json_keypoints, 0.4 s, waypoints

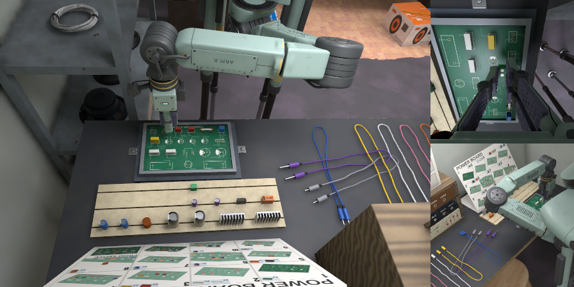R 562 -162 73, 0 1 -100, -97 -24 0, 11. Base. Camera 1051 11 694, -59 -5 -81, -18 98 6
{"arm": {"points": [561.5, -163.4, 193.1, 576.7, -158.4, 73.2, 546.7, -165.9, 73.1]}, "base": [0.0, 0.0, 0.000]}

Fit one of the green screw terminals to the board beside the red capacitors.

{"arm": {"points": [548.0, -180.0, 176.1, 557.5, -177.1, 56.0, 538.0, -182.0, 56.1]}, "base": [-0.3, 0.1, 0.000]}
